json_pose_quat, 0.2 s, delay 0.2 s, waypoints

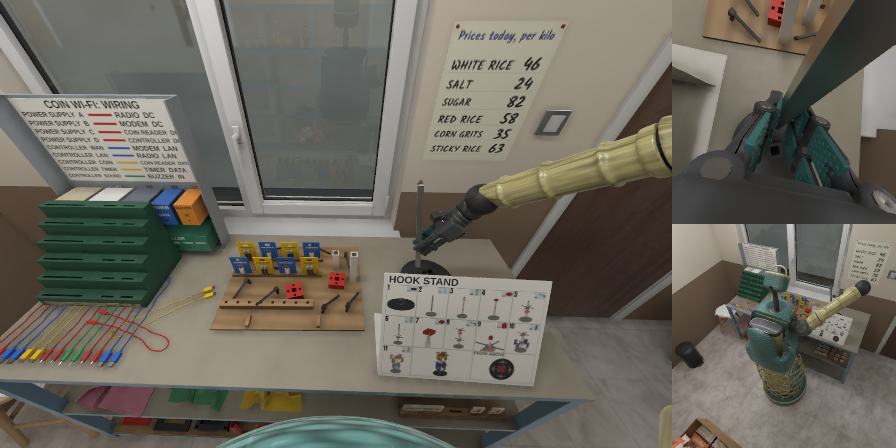R 731 -279 195, 8 50 -86, 99 -15 1, 16. Base. Camera 136 0 772, 78 1 -63, 1 -100 0
{"arm": {"position": [0.731, -0.279, 0.195], "rotation": [0.167, -0.732, -0.629, -0.201], "gripper": 0.016}, "base": [0.000, 0.000, 0.000]}

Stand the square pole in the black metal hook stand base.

{"arm": {"position": [0.752, -0.338, 0.195], "rotation": [0.252, -0.605, -0.722, -0.221], "gripper": 0.000}}
